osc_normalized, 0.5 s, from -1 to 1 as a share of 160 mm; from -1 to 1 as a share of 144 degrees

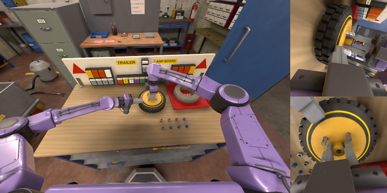R 576 -56 73, 0 -1 -100, 100 7 0, 30. L 542 24 67, 38 -85 -36, 15 -33 93, 0. Base. Head -1 48. Camera 127 -1 569, 67 -1 -74, -1 -100 0

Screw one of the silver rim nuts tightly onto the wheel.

[0.000, -0.003, 0.004, -0.002, -0.001, 0.000, 0.11, 0.000, 0.000, 0.000, 0.000, 0.000, 0.000, 1.00, 0.000, 0.000, 0.000, 0.000, 0.000]
